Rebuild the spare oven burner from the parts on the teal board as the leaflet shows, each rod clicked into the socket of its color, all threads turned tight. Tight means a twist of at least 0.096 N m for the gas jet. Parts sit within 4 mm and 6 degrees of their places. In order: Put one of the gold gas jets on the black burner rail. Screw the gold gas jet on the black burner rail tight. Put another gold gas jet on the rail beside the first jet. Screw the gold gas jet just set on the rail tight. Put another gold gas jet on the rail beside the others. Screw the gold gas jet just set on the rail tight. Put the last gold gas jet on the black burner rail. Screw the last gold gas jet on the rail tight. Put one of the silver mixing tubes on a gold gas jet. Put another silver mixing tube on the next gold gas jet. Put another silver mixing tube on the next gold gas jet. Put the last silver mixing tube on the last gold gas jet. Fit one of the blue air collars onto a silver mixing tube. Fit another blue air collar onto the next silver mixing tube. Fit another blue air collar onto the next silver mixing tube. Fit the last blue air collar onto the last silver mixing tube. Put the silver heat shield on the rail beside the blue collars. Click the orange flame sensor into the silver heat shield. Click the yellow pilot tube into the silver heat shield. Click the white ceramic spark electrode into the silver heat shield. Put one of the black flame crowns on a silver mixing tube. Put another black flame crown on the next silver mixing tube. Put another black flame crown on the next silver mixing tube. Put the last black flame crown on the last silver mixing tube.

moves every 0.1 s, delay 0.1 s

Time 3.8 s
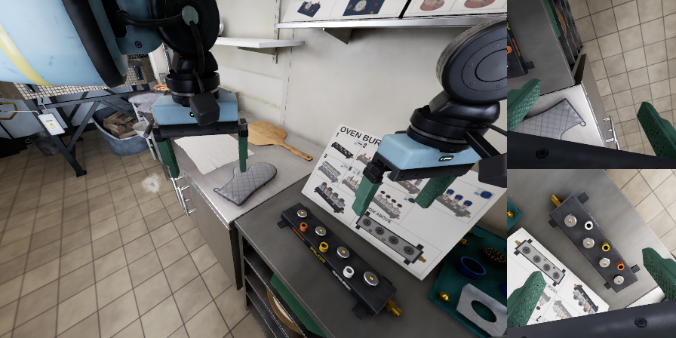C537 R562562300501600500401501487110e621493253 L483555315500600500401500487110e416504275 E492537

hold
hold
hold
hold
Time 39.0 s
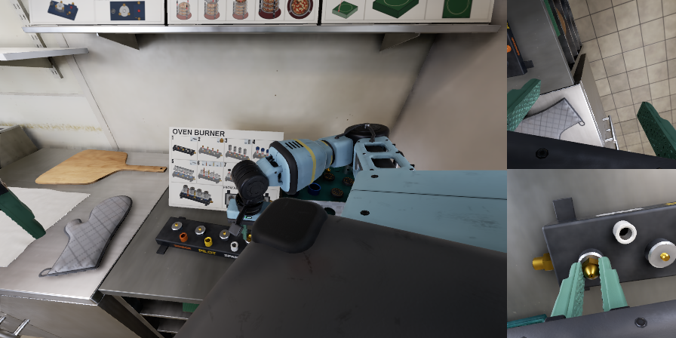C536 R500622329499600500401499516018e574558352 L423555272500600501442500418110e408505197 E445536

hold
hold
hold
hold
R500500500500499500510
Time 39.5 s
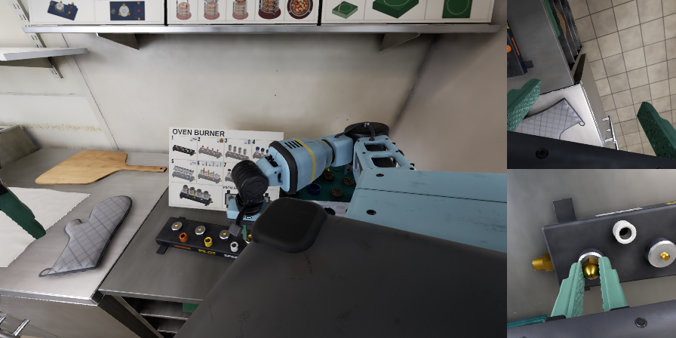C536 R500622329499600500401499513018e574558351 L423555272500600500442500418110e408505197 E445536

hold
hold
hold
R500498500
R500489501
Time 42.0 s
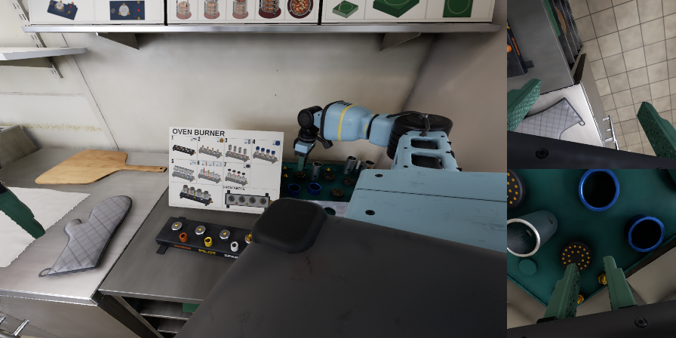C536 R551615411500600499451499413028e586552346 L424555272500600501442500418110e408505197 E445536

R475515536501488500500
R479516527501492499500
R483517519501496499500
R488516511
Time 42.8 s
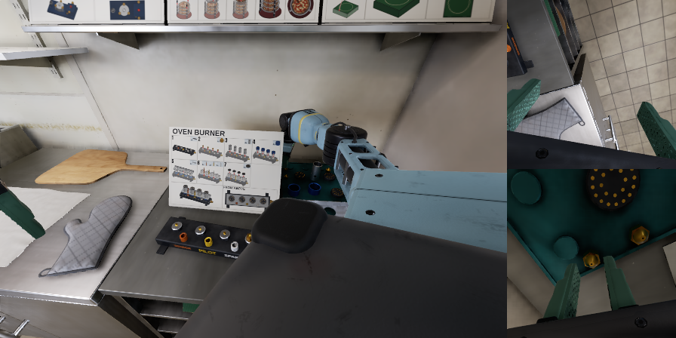C536 R540626427500600500465500406028e562561354 L424555272500600500442500418110e408505197 E445536

hold
hold
R500501500
R501504500
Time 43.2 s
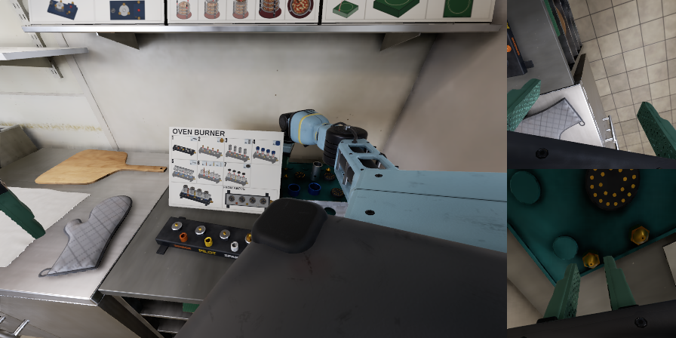C536 R540626427500600500465500406028e562561354 L424555272500600500442500418110e408505197 E445536

R501507500
R500509500
R500510500
R499508500
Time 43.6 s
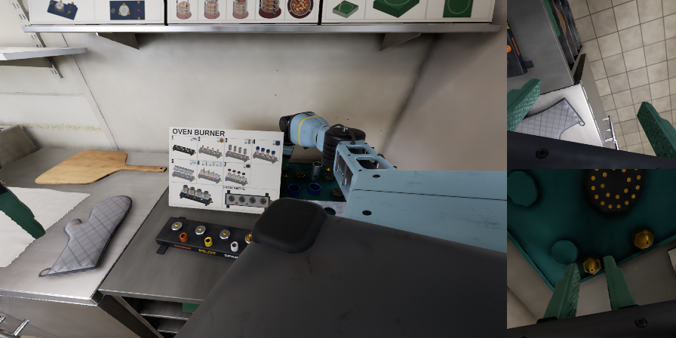C536 R540630427500600500465500406028e561563354 L424555272500600500442500418110e408505197 E445536

R500504500
R500501500
hold
R500500500500500500472
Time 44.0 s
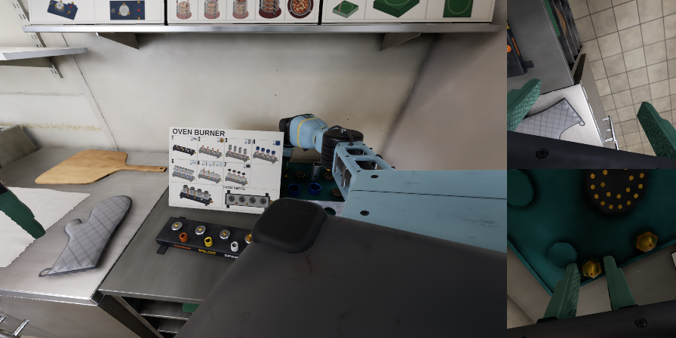C536 R540631427500600500465500406028e561563354 L424555272500600500442500418110e408505197 E445536

hold
hold
hold
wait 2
R502490498e508491499
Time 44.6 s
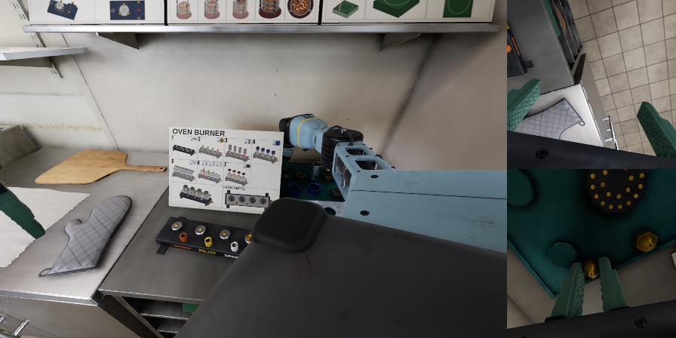C536 R540631427500600500465500406018e561563354 L424555272500600500442500418110e408505197 E445536

R504480495500499500500
R511477485500497500500
R517479474500494500500
R523480465499492501500
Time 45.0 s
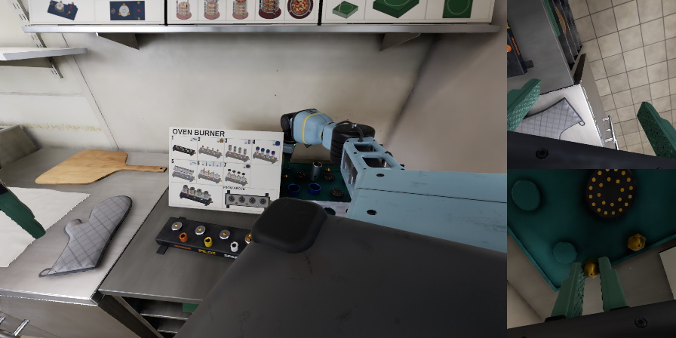C536 R544624423501600501468501405018e575556351 L423555272500600500442500418110e408505197 E445536

R525483458499489501500
R525486453499487500500
R524487448499485500500
R519488443499483500500e543481464
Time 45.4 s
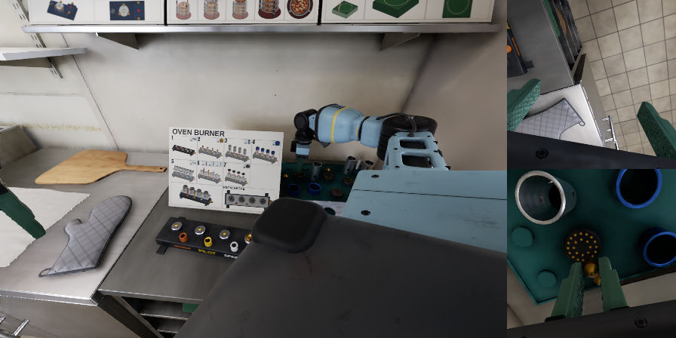C536 R554617404500600501485501401018e598547338 L423555272500600500442500418110e408505197 E445536

R512490441499482501500e537483463
R500492441499481501500e528485468
R486494443498481500500e518489477
R471495449499480500500e507495490
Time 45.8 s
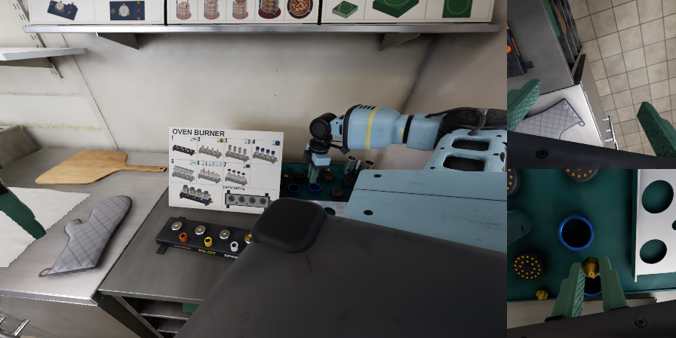C536 R557613379500600501512501401018e610540324 L423555272500600500442500418110e407505197 E445536

R459498456499480500500e496501505
R450497465499480500500e488507517
R445498471499480500500
R442499475499480500500
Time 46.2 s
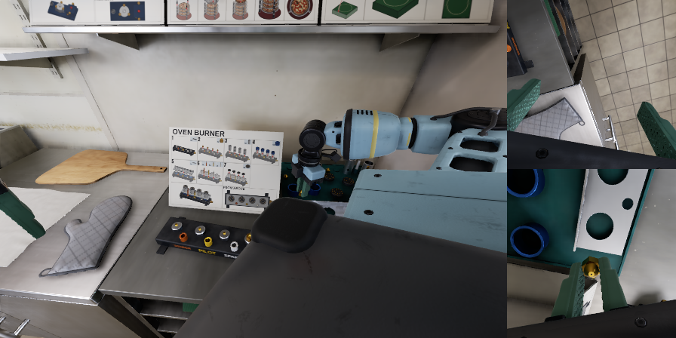C536 R538611361500600501541501409018e605543330 L423555272500600500442500418110e407505197 E445536

R442498478500480500500
R442498479500481501500
R441498479500482501500
R442498478500483500500
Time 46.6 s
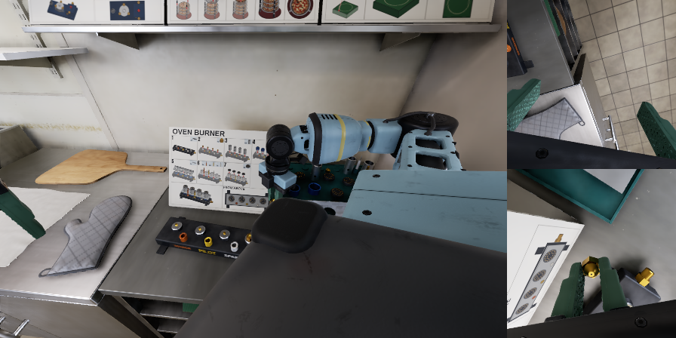C536 R513610351500600501566501425018e587551345 L423555272500600500442500418110e408505197 E445536

R444499477500484500500
R449502475499486500500e446516519
R457505473500488500500e452512513
R467509475500491501500e460511507
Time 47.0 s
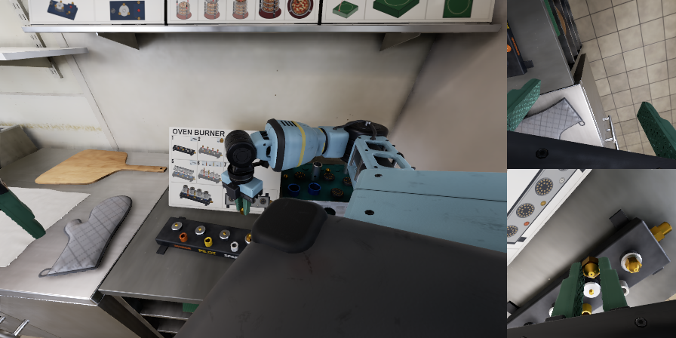C536 R490611341500600500581500442018e563559354 L423555272500600500442500418110e408505197 E445536

R478514478500494501500
R488516484500497501500
R494515491
R498511497
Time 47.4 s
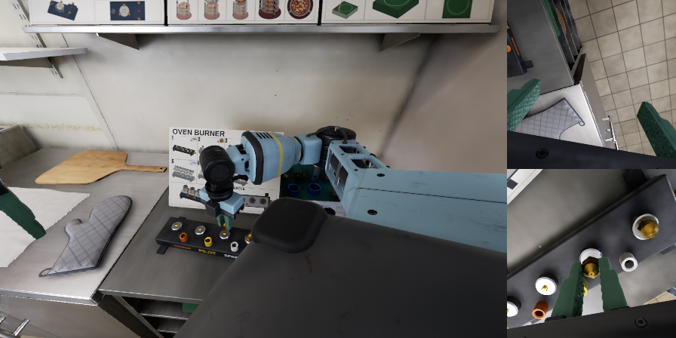C536 R481617333499600501586501448018e555563355 L423555272500600500442500418110e408505197 E445536

hold
hold
hold
R500500500
R499501501
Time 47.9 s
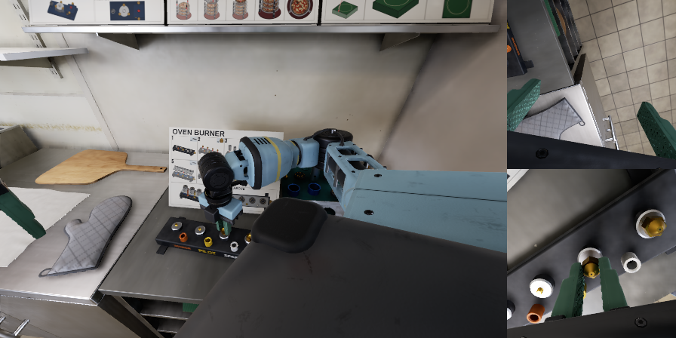C536 R481618332499600501586501448018e555564355 L423555272500600500442500418110e408505197 E445536

R499503501
R500505501
R500505500
R500505500
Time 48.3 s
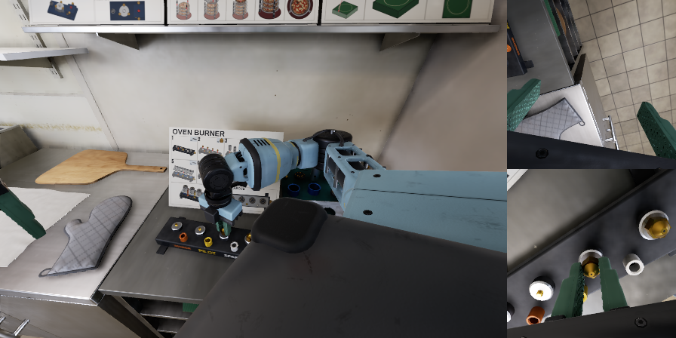C536 R481620333499600500586501448018e555564355 L423555272500600500442500418110e408505197 E445536

R500503500500500499500
R500500500500500500500
hold
hold
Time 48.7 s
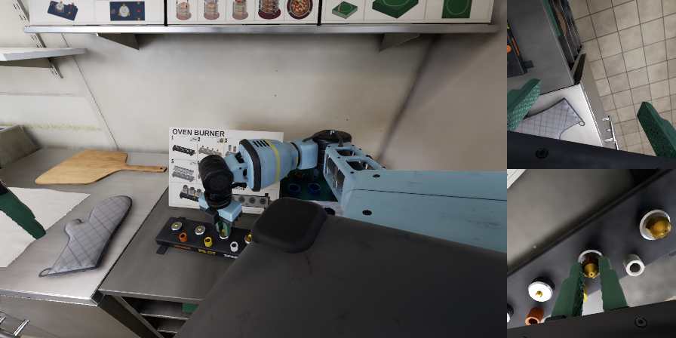C536 R481620333499600501586501448018e555564355 L423555272500600500442500418110e408505197 E445536

hold
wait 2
R501500500500522499500
R500500500500544499500
R500500500500552500500
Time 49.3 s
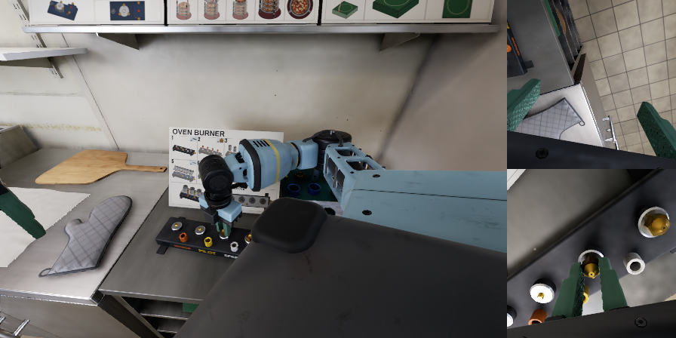C536 R481620333500600501571501430018e555565355 L423555272500600500442500418110e408505197 E445536

R500500500500553499500
R500500500500553499500e499500500
R500500500500552500500
R500500500500553500500
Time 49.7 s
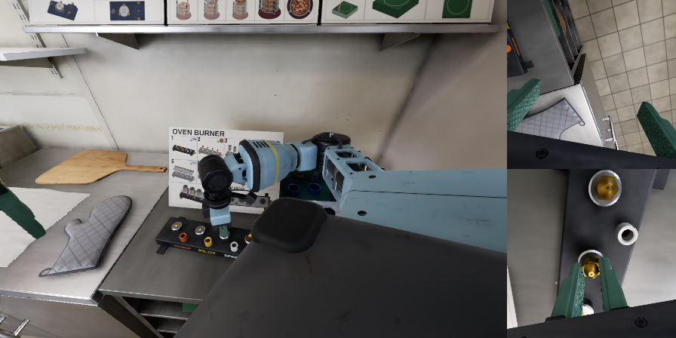C536 R480621333500600501500501400018e554566355 L423555272500600501442500418110e408505197 E445536

R500500500500553499500
R500500500500553500500
R500500500500553500500
R500500500500553499500e499500500
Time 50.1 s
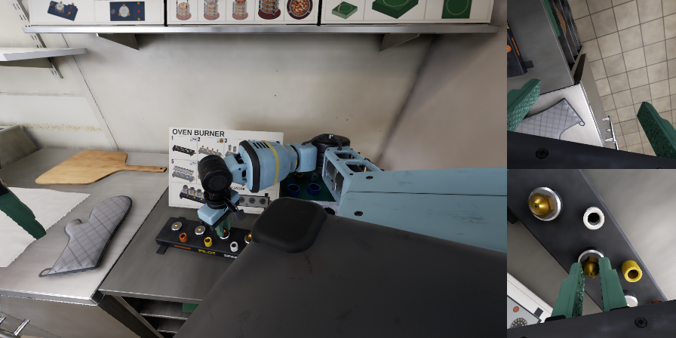C536 R480621333500600500428500430018e554568354 L423555272500600500442500418110e407505197 E445536

R500500501501553499500
R500500501501553500500
R500500501501553500500
R500500501500553499500
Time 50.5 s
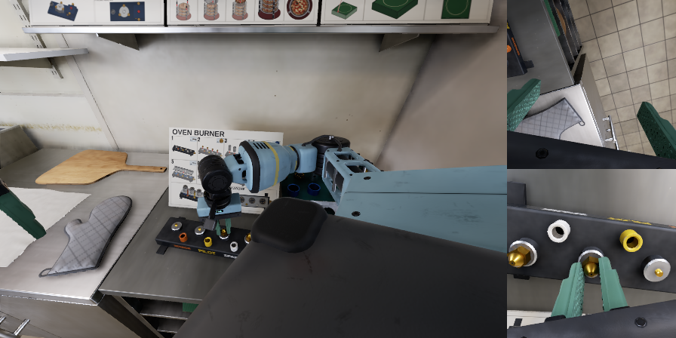C536 R480621333500600500400500504018e555569354 L423555273500600501442500418110e407505197 E445536

R500500501500553499500e499500501
R500500501501553499500
R500500501501550499510
R500500501501531500500
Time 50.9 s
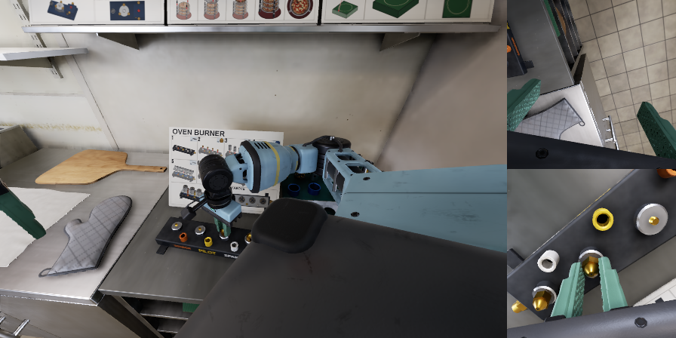C536 R481620333500600500433500574018e555569354 L424555272500600500442500418110e408505197 E445536

R500500501500511500500
hold
R500501499500496500500
R500501499500477500500
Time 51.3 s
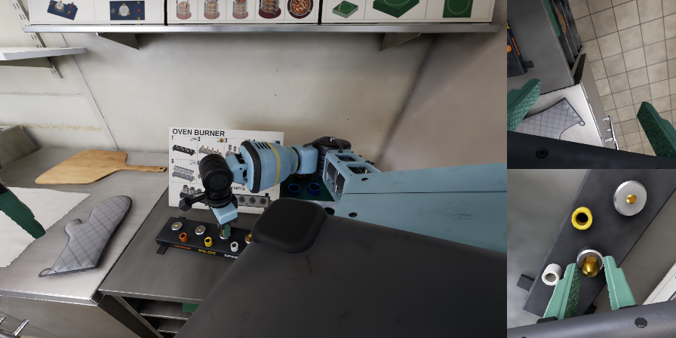C536 R481620333499600500447500585028e555569354 L424555272500600501442500418110e408505197 E445536

R500500500500457500500
R500500500500449500500
R500500500500447500500e499495501
R500500500500447500500
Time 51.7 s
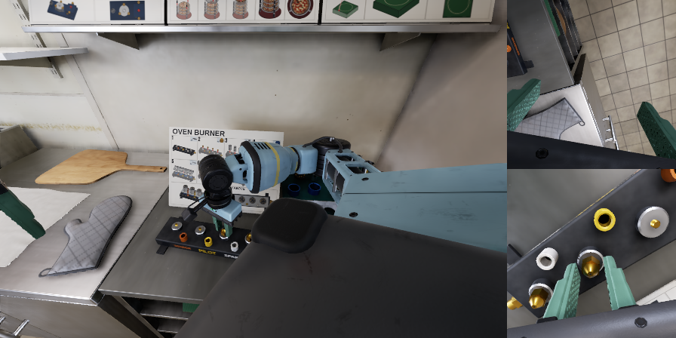C536 R481621333500600500407500537028e555568354 L423555272500600500442500418110e408505197 E445536

R500500500500447500500
R500501499500447500500
R500500500499447500500
R500500500499447500500e501495501
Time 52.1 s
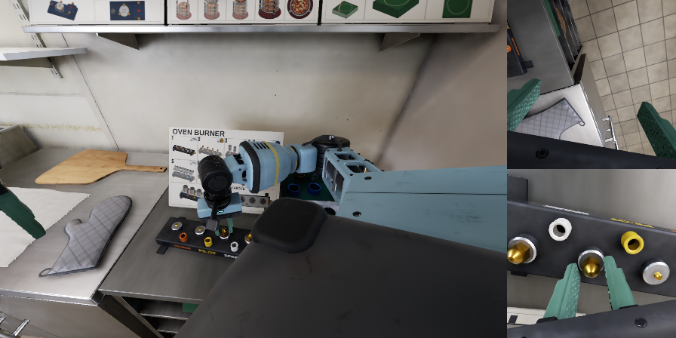C536 R480621333500600501409500459028e554568354 L423555272500600500442500418110e408505197 E445536

R500500500500447501500
R500500500500447501500
R501501500500447500500
R500500500500447500500
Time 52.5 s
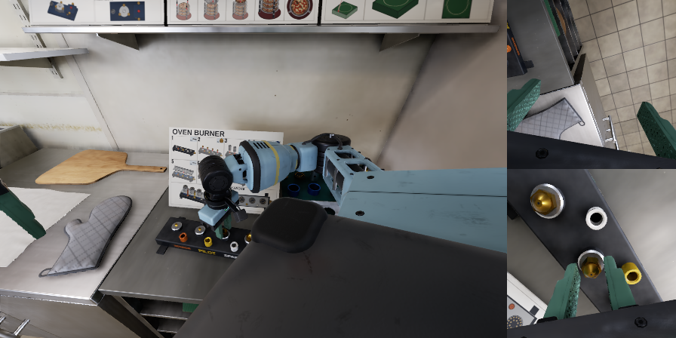C536 R480621333500600500466500406028e555567355 L423555272500600500442500418110e407505197 E445536

R500500500500447500500
R500500500500447500500e499495501
R500500501500447500500
R500500500500447500500
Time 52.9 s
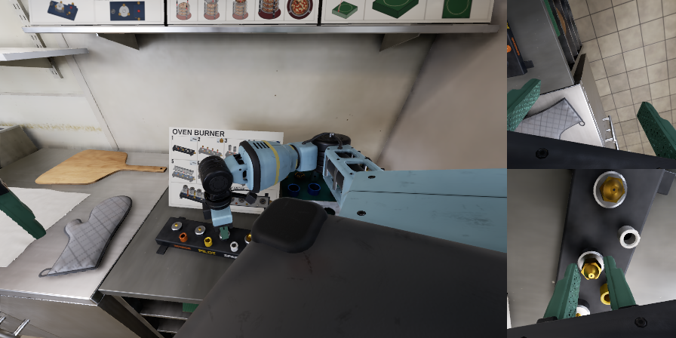C536 R481621333500600501544501410028e554565355 L423555272500600500442500418110e408505197 E445536

R500501500500446500500
R500500500500447500500
R500500500499447500500
R500500500499447500500e500495501
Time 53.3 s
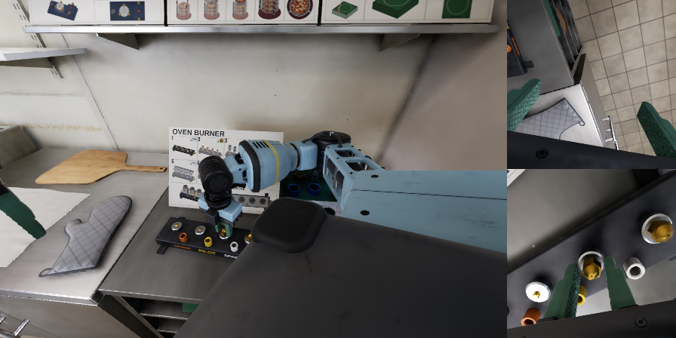C536 R480621333500600501595500470028e554565355 L423555272500600500442500418110e408505197 E445536

R500501500500447501500
R500500500500447501500
R500500500500447500500
R500500501500447500500
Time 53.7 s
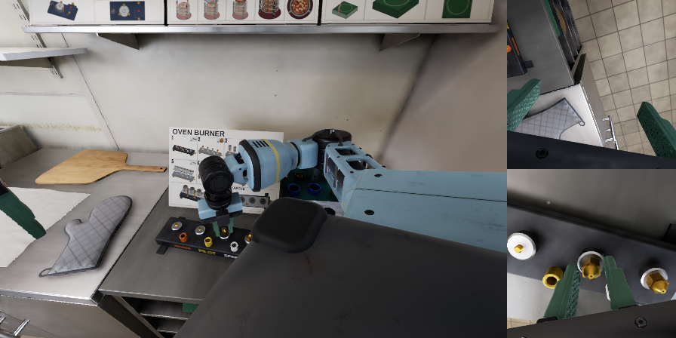C536 R481621333500600500588500548028e554564355 L423555272500600500442500418110e408505197 E445536

R500500500500451500500
R500500500500469500500
R499500500500489500500
hold
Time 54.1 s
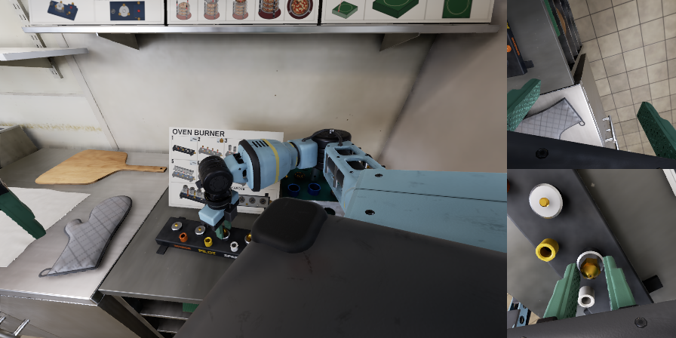C536 R480621333500600501548500588028e554564355 L423555272500600500442500418110e408505197 E445536

R500500500500500500472
hold
hold
hold
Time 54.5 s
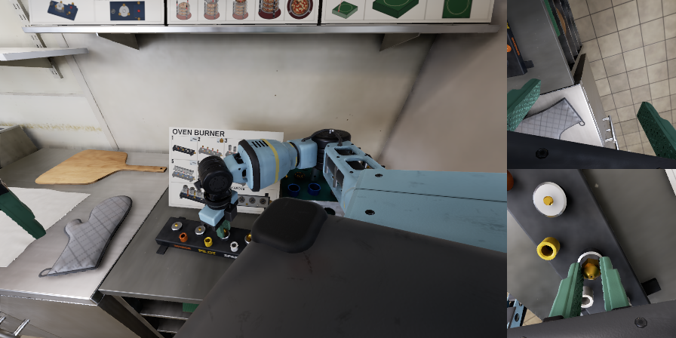C536 R480621333500600501547500588018e554564355 L423555272500600500442500418110e408505197 E445536

hold
hold
R501500501500523500500e501497500
R501500501500545500500
R501500501500552500500
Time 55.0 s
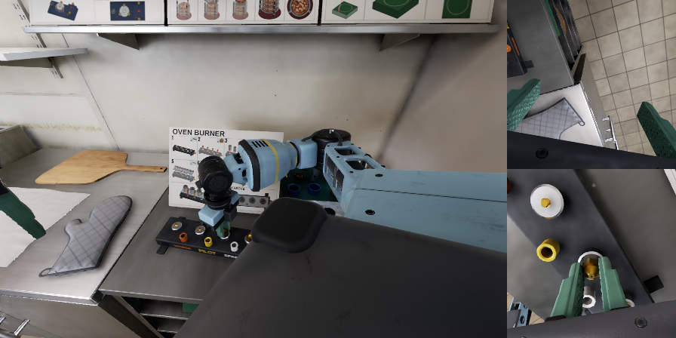C536 R480622333500600500566500575018e554564355 L423555272500600501442500418110e408505197 E445536

R501500501500553500500
R501500501500553499500
R500500501500553499500
R500500501500554500500e500500500
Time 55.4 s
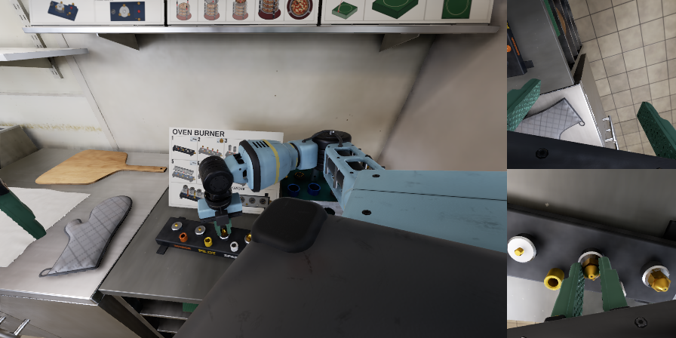C536 R480622333500600500600500506018e555565355 L423555272500600500442500418110e408505197 E445536

R501500501501554500500
R501500501501553499500
R500500501500553499500
R500500501500553499500
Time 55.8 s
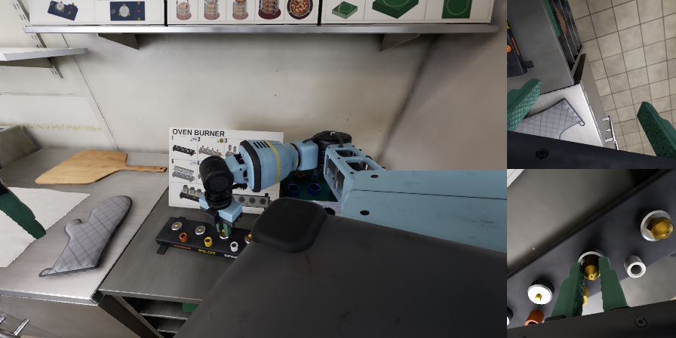C536 R481621333499600500573501432018e555566355 L423555272500600500442500418110e408505197 E445536

R500500501500553499500e498500500
R500500501500553499500
R500500501500553499500
R500500501500553499500
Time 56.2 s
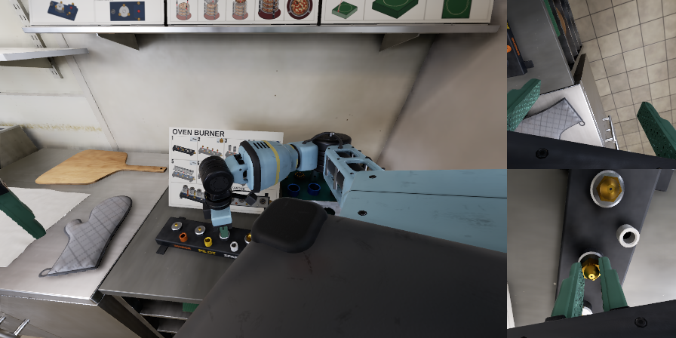C536 R481621333499600500502500400018e555567355 L423555272500600501442500418110e408505197 E445536

R500500501501553499500
R500500501501553500500e500500500
R500500501500553500500
R500500501500552499500
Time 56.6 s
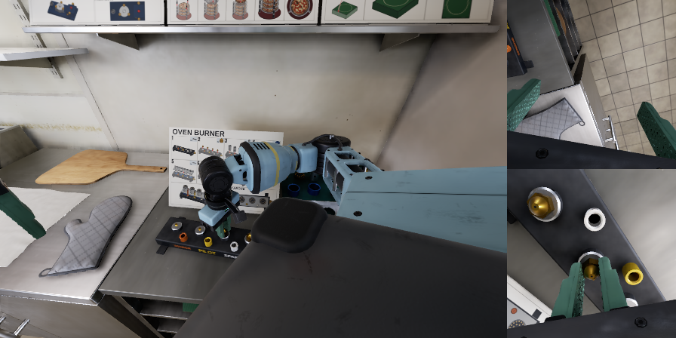C536 R481622333499600500429500429018e555567355 L423555272500600501442500418110e408505197 E445536

R501500501501553499500
R501500501501553500500
R501500501500553499500e500500500
R501500501500553499500
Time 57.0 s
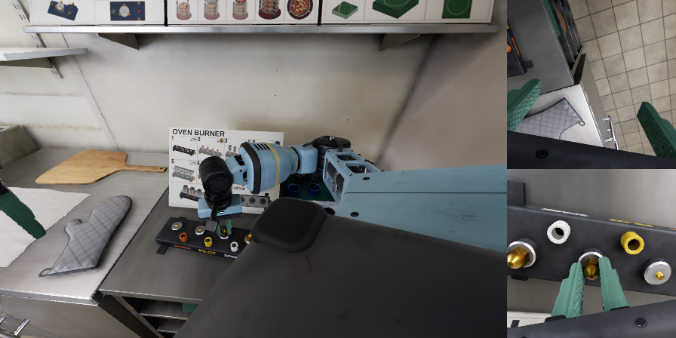C536 R481622332499600500400499502018e555569354 L423555272500600500442500418110e408505197 E445536

R501500501501553499500
R501500501501552499500
R501500501500549499510
R501500501500531499500
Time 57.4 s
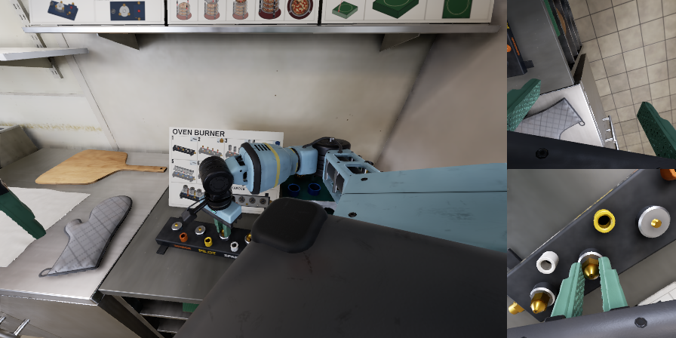C536 R480622333499600500431499572018e555570354 L423555272500600500442500418110e408505197 E445536

hold
hold
R500500500500496500500
R500500500500478500500e499496501
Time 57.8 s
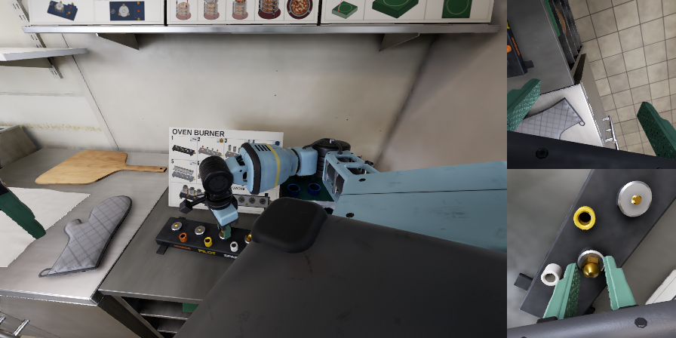C536 R481622333500600500444500583028e555570354 L423555272500600500442500418110e408505197 E445536

R500500500500458500500
R500500500500448500500
R500500500500447500500
R500500500500447500500
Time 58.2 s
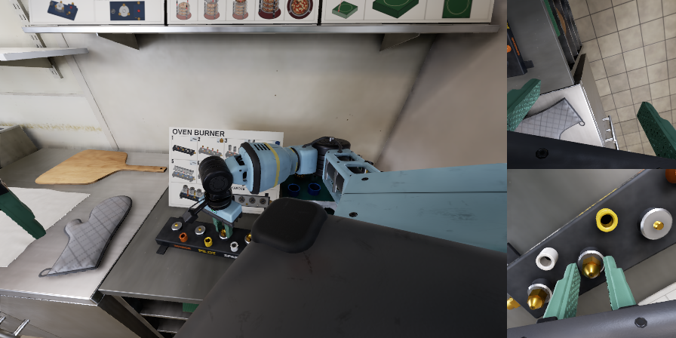C536 R481622333500600500406500535028e555569354 L423555272500600500442500418110e408505197 E445536

R500500500500447500500e500495501
R500500500500447501500
R500500500499447500500
R501501500499447500500
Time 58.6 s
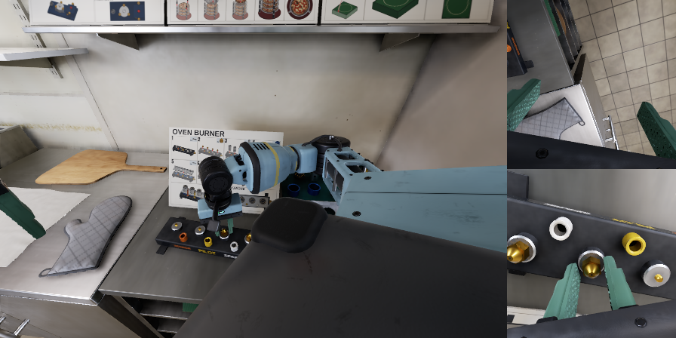C536 R480622333499600501410500457028e555568354 L423555272500600500442500418110e407505197 E445536

R500500500500447500500
R500500500500447500500e499495501
R500499500500447500500
R500500500500447500500
